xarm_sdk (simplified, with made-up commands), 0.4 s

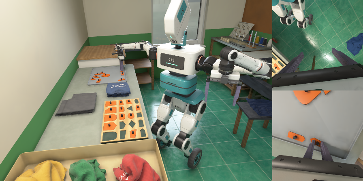R -43 -792 804, 0 0 -100, -49 -87 0, 27. L 320 430 1015, 0 0 -100, -35 94 0, 128. Base. Camera 1216 702 1529, -62 -63 -46, -70 72 -4
right.set_servo_cartesian([-43.1, -792.1, 803.6, 180.0, -0.3, -29.4])
right.set_gripper_position(177)
left.set_servo_cartesian([320.1, 429.7, 1014.9, 179.9, 0.0, -159.3])
left.set_gripper_position(850)
base.move(0.0, 0.0, 0.0)

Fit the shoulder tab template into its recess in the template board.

right.set_servo_cartesian([-43.0, -792.2, 806.3, 179.9, -0.3, -29.4])
right.set_gripper_position(44)
left.set_servo_cartesian([320.1, 429.7, 1014.8, 179.9, 0.0, -159.3])
